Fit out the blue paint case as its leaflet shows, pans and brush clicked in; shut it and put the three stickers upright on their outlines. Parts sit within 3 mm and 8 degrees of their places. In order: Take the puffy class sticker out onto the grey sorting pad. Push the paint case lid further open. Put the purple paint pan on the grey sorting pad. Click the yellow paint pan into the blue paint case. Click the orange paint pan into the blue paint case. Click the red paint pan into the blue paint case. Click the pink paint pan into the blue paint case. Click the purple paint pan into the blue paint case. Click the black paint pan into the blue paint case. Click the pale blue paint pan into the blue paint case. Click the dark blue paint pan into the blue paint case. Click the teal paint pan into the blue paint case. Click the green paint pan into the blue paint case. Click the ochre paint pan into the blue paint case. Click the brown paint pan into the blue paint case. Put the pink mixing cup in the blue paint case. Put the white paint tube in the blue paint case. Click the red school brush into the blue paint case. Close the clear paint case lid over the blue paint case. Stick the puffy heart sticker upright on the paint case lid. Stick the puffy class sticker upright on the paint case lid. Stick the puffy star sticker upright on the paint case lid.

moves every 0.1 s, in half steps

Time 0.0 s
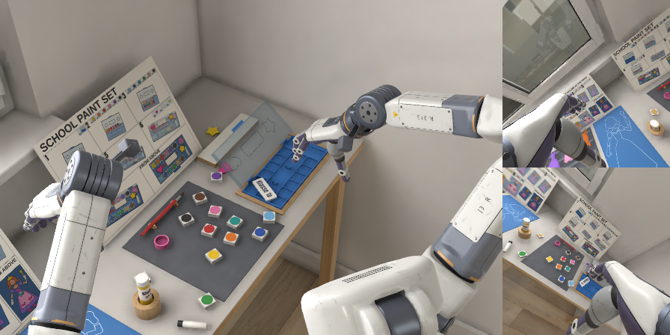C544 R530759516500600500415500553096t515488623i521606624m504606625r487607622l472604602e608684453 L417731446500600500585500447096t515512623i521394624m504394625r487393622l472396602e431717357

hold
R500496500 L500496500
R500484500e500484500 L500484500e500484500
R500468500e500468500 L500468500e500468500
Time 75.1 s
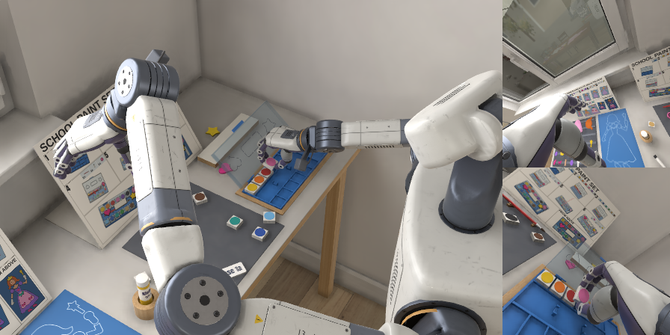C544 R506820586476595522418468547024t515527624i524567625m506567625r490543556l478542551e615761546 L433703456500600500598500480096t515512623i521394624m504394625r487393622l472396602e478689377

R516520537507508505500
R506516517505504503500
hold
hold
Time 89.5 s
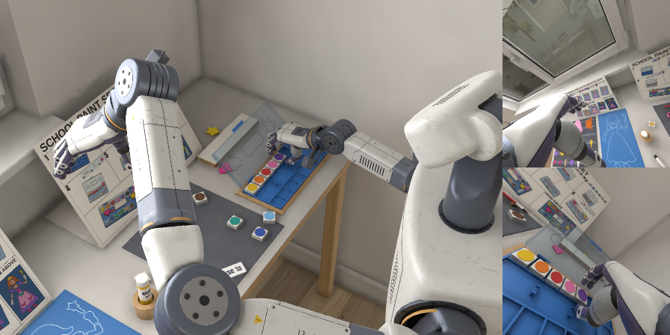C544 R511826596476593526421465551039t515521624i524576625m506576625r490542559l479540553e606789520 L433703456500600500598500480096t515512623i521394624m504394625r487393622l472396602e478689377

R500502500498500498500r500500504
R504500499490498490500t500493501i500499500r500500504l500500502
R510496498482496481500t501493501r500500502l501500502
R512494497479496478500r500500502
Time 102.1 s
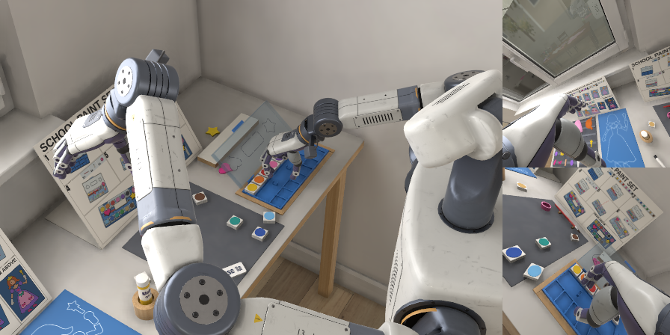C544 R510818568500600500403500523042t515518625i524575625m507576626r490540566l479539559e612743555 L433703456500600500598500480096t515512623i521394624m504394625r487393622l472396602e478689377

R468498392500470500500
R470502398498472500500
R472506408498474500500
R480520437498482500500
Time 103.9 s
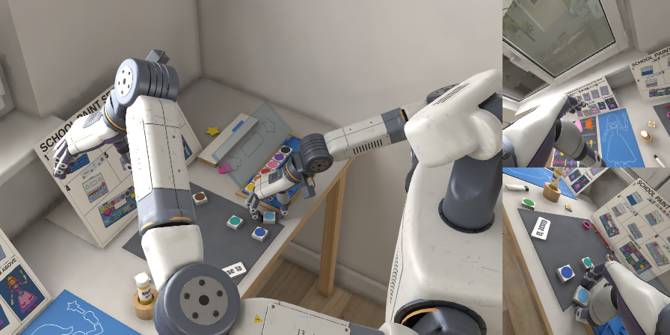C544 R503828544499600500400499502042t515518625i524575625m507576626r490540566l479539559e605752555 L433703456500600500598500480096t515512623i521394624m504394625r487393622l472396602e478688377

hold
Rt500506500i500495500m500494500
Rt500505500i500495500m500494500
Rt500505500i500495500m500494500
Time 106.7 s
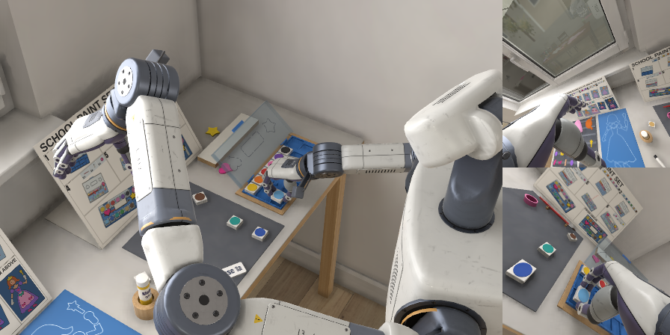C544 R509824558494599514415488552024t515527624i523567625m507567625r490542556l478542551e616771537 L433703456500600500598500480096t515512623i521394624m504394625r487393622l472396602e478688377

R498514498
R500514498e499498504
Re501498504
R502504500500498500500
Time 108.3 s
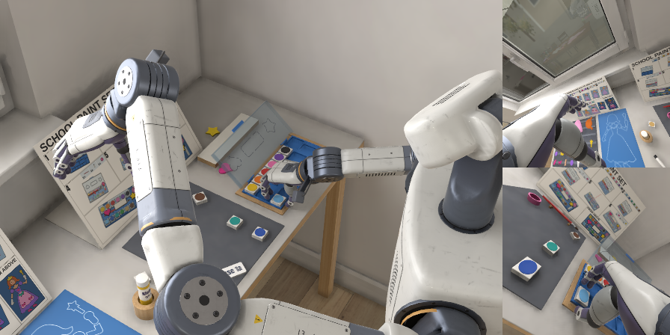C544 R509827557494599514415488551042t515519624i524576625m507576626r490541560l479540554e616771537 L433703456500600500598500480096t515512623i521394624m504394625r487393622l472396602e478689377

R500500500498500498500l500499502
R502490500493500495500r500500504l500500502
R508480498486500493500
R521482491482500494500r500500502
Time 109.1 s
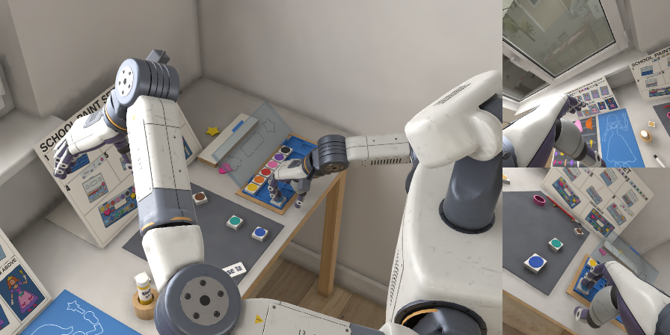C544 R515825555499600500414499552041t515518624i523574625m506574625r490541566l478540559e618765541 L433702455500600500598500480096t515512623i521394624m504394625r487393622l472396602e478689377

R502526500m500501500
Rl501499501
Rm500503501
R504522499i501503501
Rm500504502
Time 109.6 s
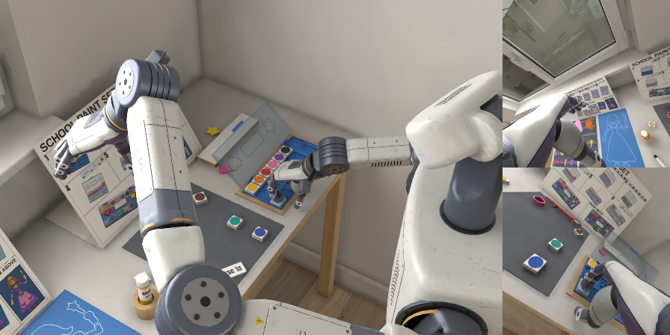C544 R514825555498600501415497552040t515518624i523573625m506573624r490540566l479539560e619766540 L434702455500600500598500480096t515512623i521394624m504394625r487393622l472396602e478689377

R503518497
R497498488i501504501m500505502
R484478475
R462470449500496498500
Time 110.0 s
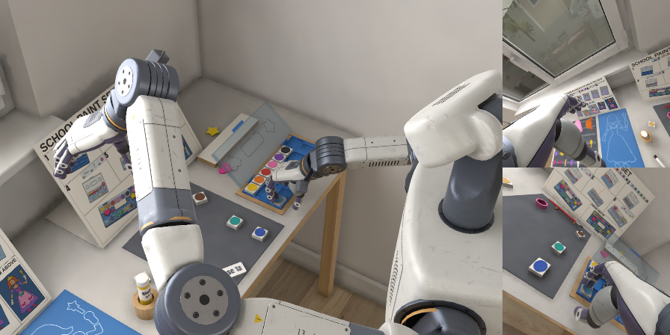C544 R512823551500600500415500552044t515518624i524577626m506578626r490540566l479539560e617766540 L433703456500600500598500480096t515512623i521394624m504394625r487393622l472396602e478689377

R445472426i500499500m500499500
R440484415500496498500m500498499
R444494420500496498500i499498500m500498499
R456510440498496500500
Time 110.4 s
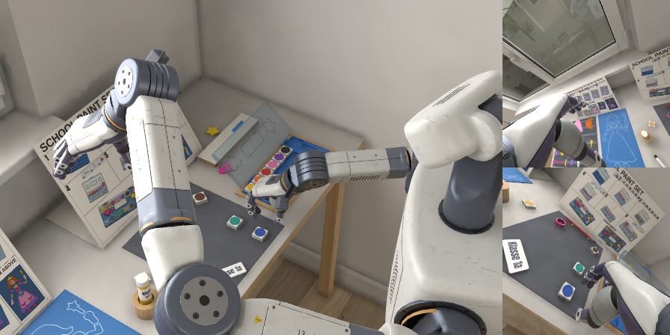C544 R500820534500600500413500549043t515518624i524576626m506576625r490540566l479539560e605775539 L433703456500600500598500480096t515512623i521394624m504394625r487393622l472396602e478689377

R471518461i500499500
R487514480
hold
hold
hold
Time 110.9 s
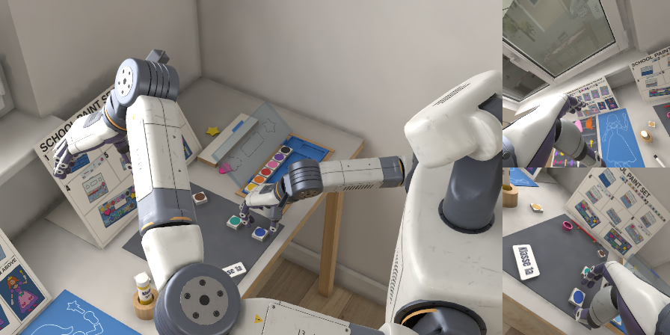C544 R498822531500600500413500549042t515518624i524575626m506576625r490540566l479539560e601779536 L433703456500600500598500480096t515512623i521394624m504394625r487393622l472396602e478689377

R498512500
R500524500
R500528500
R500524500
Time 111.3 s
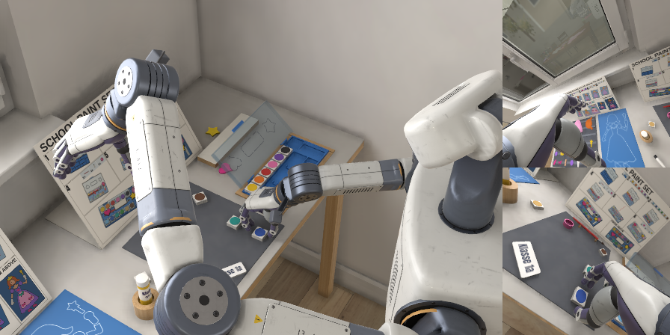C544 R498826531500600500413500549042t515518624i524575626m506576625r490540566l479539560e601780535 L433703456500600500598500480096t515512623i521394624m504394625r487393622l472396602e478689377

R500514500e500500500
Re499496504
hold
hold
Rt500505500i500494500m500495500
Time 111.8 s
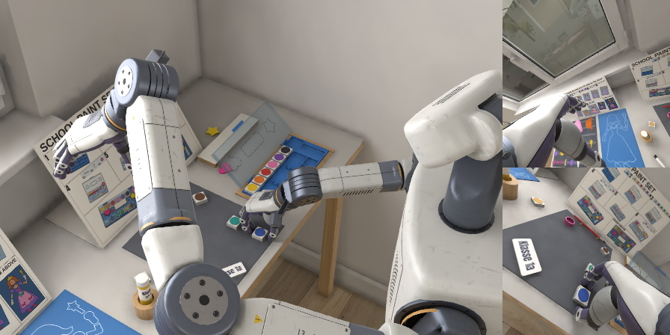C544 R498828531500600500413500549042t515518624i524575626m506576625r490540566l479539560e601780535 L433703456500600500598500480096t515512623i521394624m504394625r487393622l472396602e478689377

hold
Rt500505500i500494500m500495500
Rt500504500i500494500m500495500
Rt500504500i500494500m500495500
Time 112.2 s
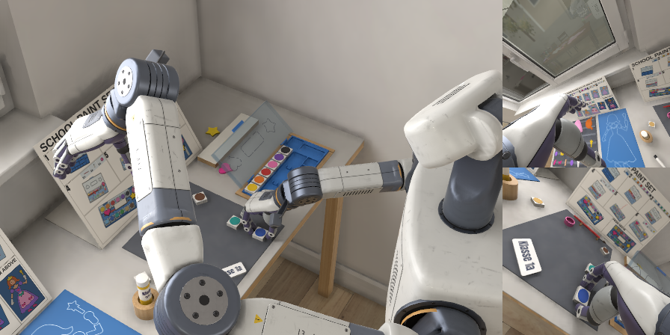C544 R498828531500600500413500549030t515524624i524568626m506569625r490540566l479539560e601780535 L433703456500600500598500480096t515512623i521394624m504394625r487393622l472396602e478689377

Rt500504500i500493500m500495500
Rt500499500i500499499m500495500
R500502500t500506499i499496499m500498499
Rt501515497i498493498m500496498r500500498l500501498
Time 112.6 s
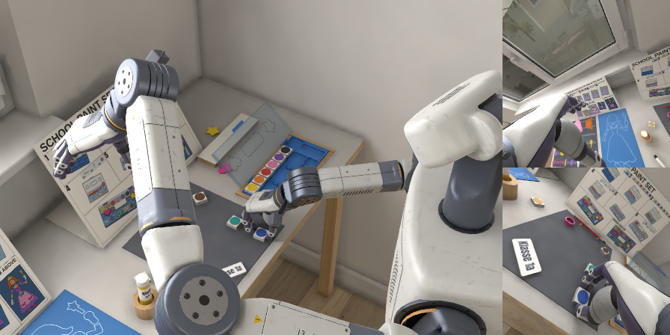C544 R498828531500600500413500549027t515523625i524565626m506565626r490540566l479539560e601780535 L433703456500600500598500480096t515512623i521394624m504394625r487393622l472396602e478689377

Rt502522494i498490497m500494497r500500497l501500497
R500498500t502522494i499489497m500492497l501500497
R500486502502500500500t502522494i499488497m500491497r500500497l501500497
R504474507r500500497
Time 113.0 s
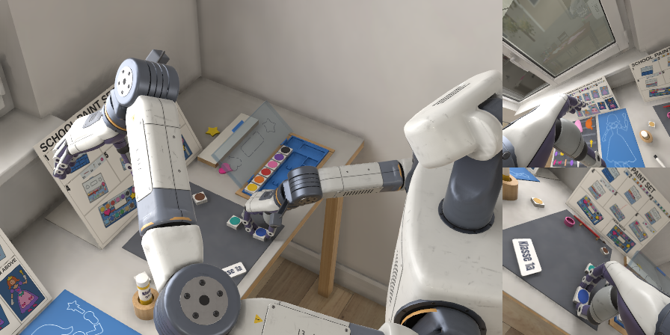C544 R498827531500600500413500549025t515525624i524564626m507566625r490540563l479539556e601780535 L433703456500600500598500480096t515512623i521394624m504394625r487393622l472396602e478689377

R512468528504502501500i498488496r500500497l500500498
R523472548505502503500t503522494r500500497l500500498
R533480568507502505500
R538490580509502504500r500501497l500501498
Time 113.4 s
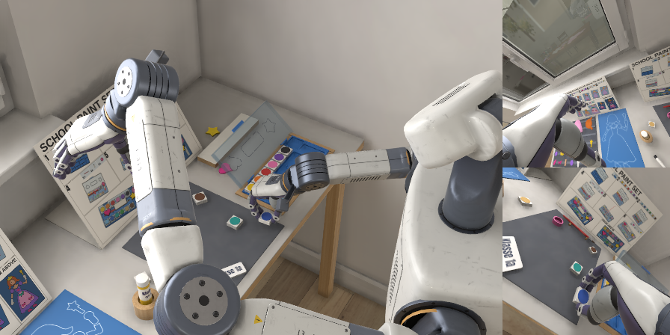C544 R502821540498600504413496550024t514525625i524564626m507566625r491540559l479539553e607773539 L433703456500600500598500480096t515512623i521394624m504394625r487393622l472396602e478689377

R539494584509504504500
R539496584509504504500
R537500578509504504500r499501499l500501499
R533504568509502502500e531472503
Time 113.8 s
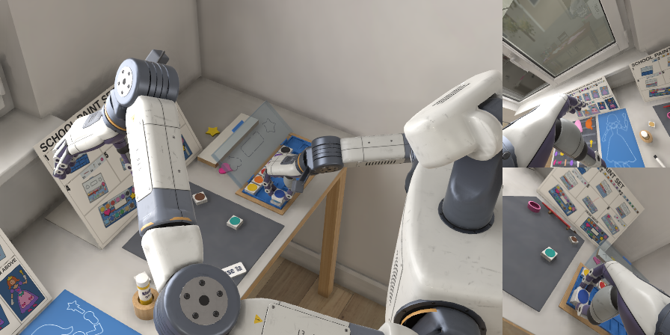C544 R510820558495599510415491551024t514525625i524564626m507566625r490541557l479541552e616765541 L433703456500600500598500480096t515512623i521394624m504394625r487393622l472396602e478689377

R523512548507502503500e518484500
R513518530504502501500t504522493r500501499l500501499
R507516513
hold
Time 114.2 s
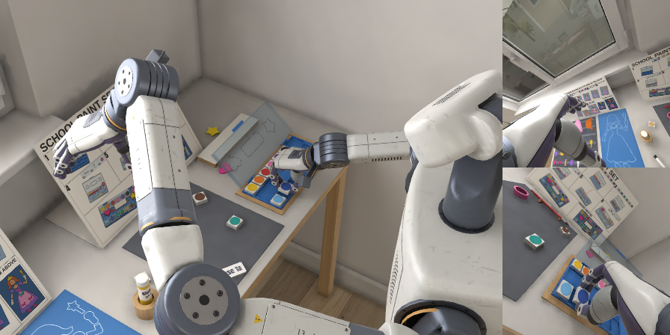C544 R514823566494599514415488552024t515526624i524565626m507566625r490542556l478542551e619763541 L433703456500600500598500480096t515512623i521394624m504394625r487393622l472396602e478689377

hold
hold
R498506500500506502500
R496512501500512502500
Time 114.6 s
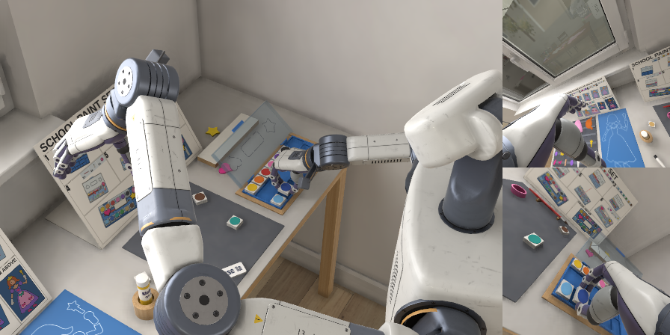C544 R514824566494599514417487554024t516526624i524565626m507566625r490542556l478542551e619764540 L433703456500600500598500480096t515512623i521394624m504394625r487393622l472396602e478689377

R498514500
R500512500
R500510500
R500506498
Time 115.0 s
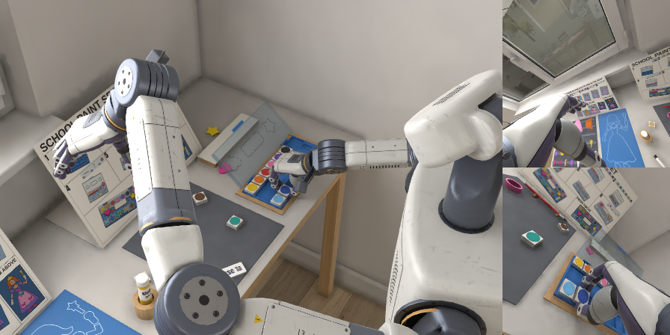C544 R513827566494599514418487556024t516526624i524565626m507566625r490542556l478542551e618768538 L433703456500600500598500480096t515512623i521394624m504394625r487393622l472396602e478689377

R501502496
hold
R501500496
hold
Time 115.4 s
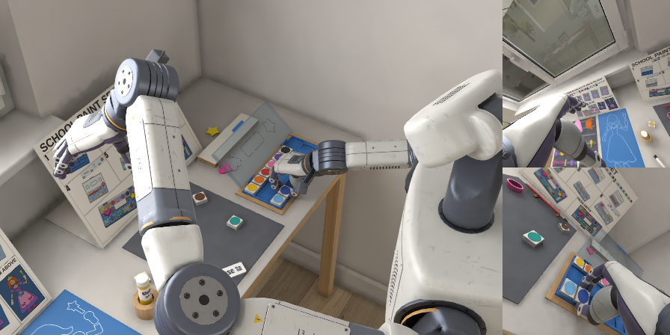C544 R514827565494599514418487556024t515526624i524565626m507566625r490542556l478542551e618768538 L433703456500600500598500480096t515512623i521394624m504394625r487393622l472396602e478689377

hold
Rt502516496i498490497m499492497
Rt501505499i499497499m500497499
Rt500499500i500501500m500501500
Rt500497500i500503500m500503500
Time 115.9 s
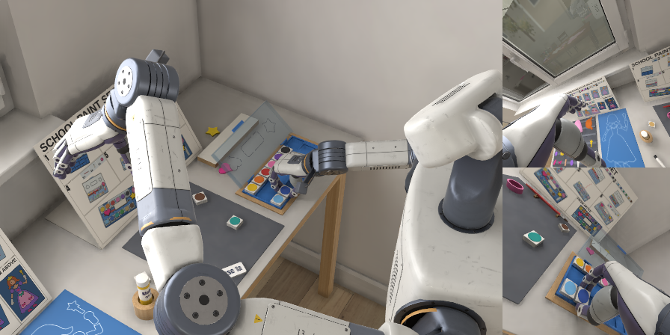C544 R514827565494599514418487556028t515524624i524567626m507568626r490542556l478542551e618768538 L433703456500600500598500480096t515512623i521394624m504394625r487393622l472396602e478689377

Rt500495500i500505500m500505500
Rt501491500i500511499m500509500r500500503l500498504
Rt500495500i500508500m500506500r500499504l500499503
Rt500498500i500504500r500498507l501498506
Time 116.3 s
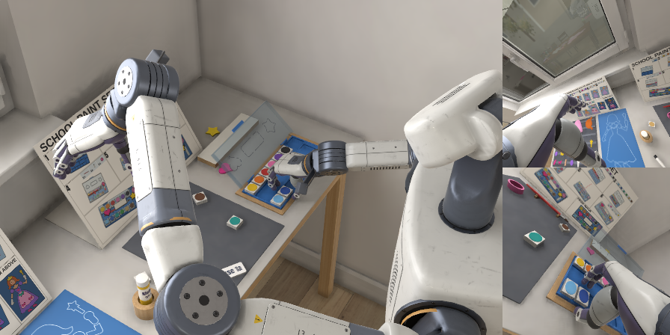C544 R514827565494599514418487556044t515517624i524577626m507576626r490542559l478541554e618768538 L433703456500600500598500480096t515512623i521394624m504394625r487393622l472396602e478689377

R500498502r500500504l500500503
R502490502493498497500i500499500r500500503l500500503
R508482498484494493500r500500502l500500502
R523484491480490492500r500500502
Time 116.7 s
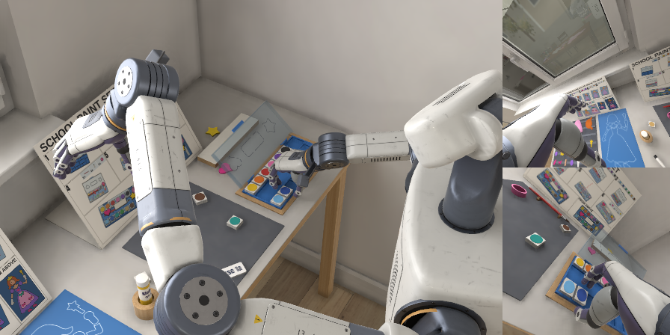C544 R515824564497600507416494555043t515518624i524576626m507576626r490541564l478540558e618764541 L433703456500600500598500480096t515512623i521394624m504394625r487393622l472396602e478689377

R533492485482492492500r500500502
R526506488489496494500l501500501
R509516494r500499501
R500522500r500499501l500499501
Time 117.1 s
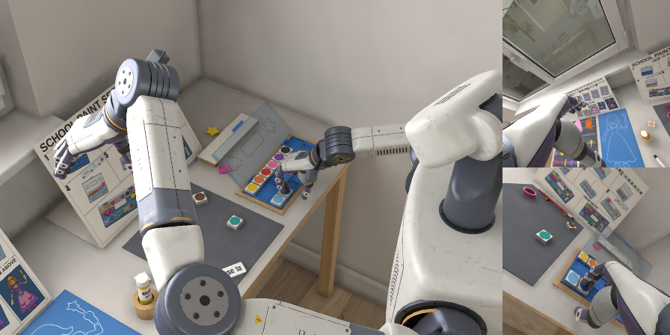C544 R519825562499600500415499552042t515518624i524575625m506575625r490541566l479540559e621758544 L433702455500600500598500480096t515512623i521394624m504394625r487393622l472396602e478689377

R500526500l500499501
R504526499i500501500
Rm500502501
Ri500503500
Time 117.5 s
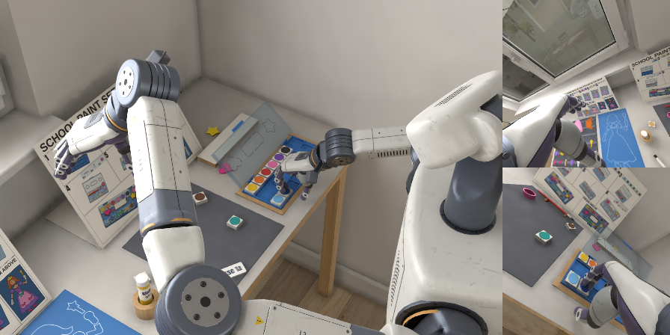C544 R519825562498600501415497552041t515518624i523573625m506574624r490540566l479539560e621759543 L434702455500600500598500480096t515512623i521394624m504394625r487393622l472396602e478689377

Rm500503502
R504518499i501503501
R502496498i501504501m501504502
R494472493
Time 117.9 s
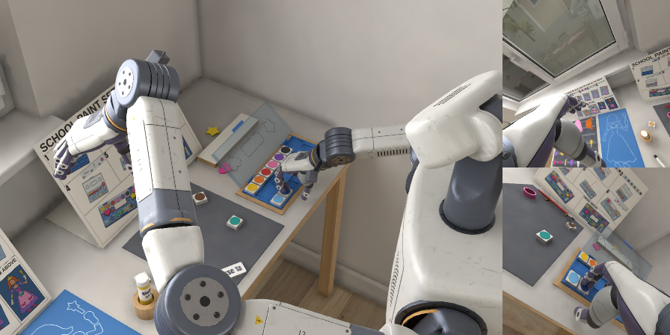C544 R519824562499600500415499553043t515518624i524576625m506576626r490540566l479539560e621758543 L433703456500600500598500480096t515512623i521394624m504394625r487393622l472396602e478689377

R465458479i500501501e473488524
R439458462i500499500m500499499
R420474452i500498500
R413490449
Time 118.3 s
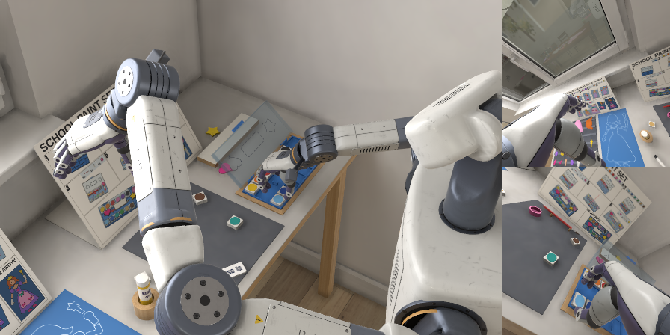C544 R506817554500600500415500552043t515518624i524576626m507576625r490540566l479539560e611759548 L433702455500600500598500480096t515512623i521394624m504394625r487393622l472396602e478689377

R413500449500502500500m500499500
R413502449
R420504452
R427510455
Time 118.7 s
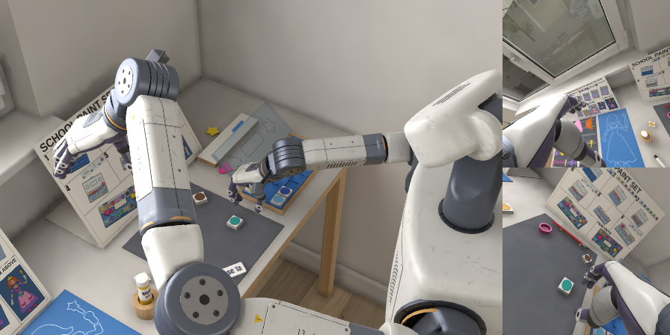C544 R488818543500600500415500553042t515518624i524575626m507575625r490540566l479539560e593771546 L433703456500600500598500480096t515512623i521394624m504394625r487393622l472396602e478688377

R448520468
R469528482
R488520492
R498508498
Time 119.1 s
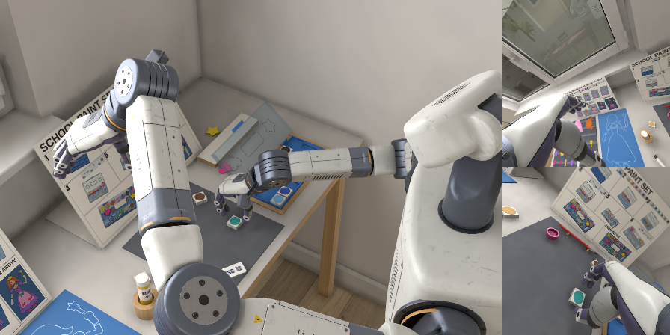C544 R482822540500600500415500553042t515518624i524575626m507575625r490540566l479539560e585777542 L433703456500600500598500480096t515512623i521394624m504394625r487393622l472396602e478689377

hold
hold
R500512500
R500524500
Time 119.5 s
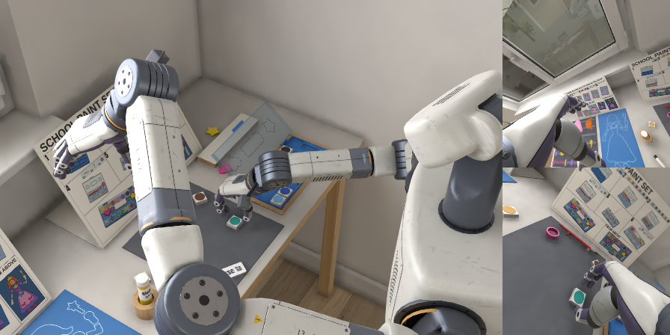C544 R482824540500600500415500553042t515518624i524575626m507575625r490540566l479539560e585778541 L433703456500600500598500480096t515512623i521394624m504394625r487393622l472396602e478689377

R502528500
R502522500
R500514498
hold
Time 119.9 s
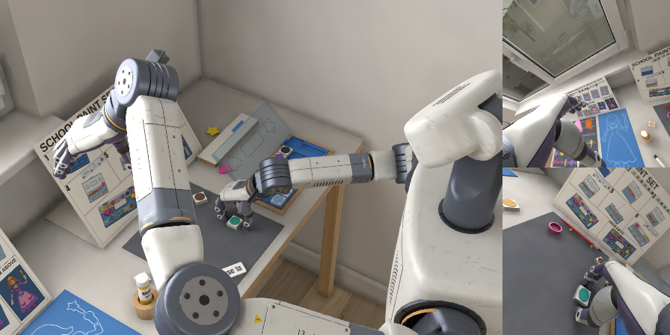C544 R482828540500600500415500553042t515518624i524575626m507575625r490540566l479539560e586779540 L433703456500600500598500480096t515512623i521394624m504394625r487393622l472396602e478689377

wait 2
Rt500505500i500495500m500495500
hold
Rt500505500i500494500m500495500
Rt500504500i500494500m500495500
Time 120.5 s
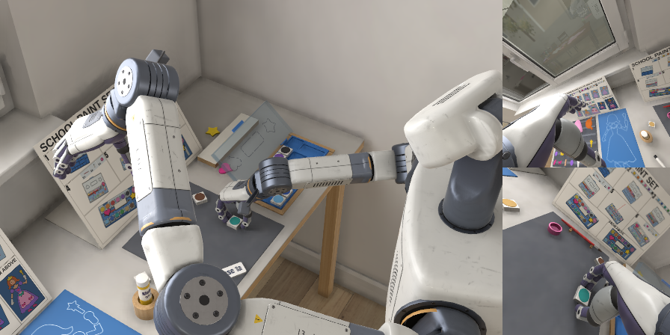C544 R482828540500600500415500553033t515522624i524570626m507570625r490540566l479539560e586779540 L433703456500600500598500480096t515512623i521394624m504394625r487393622l472396602e478689377

Rt500504500i500494500m500495500
Rt500504500i500494500m500495500
Rt500501500i500498500m500499500
Rt501509498i499496498m499497498r500500499l500500499
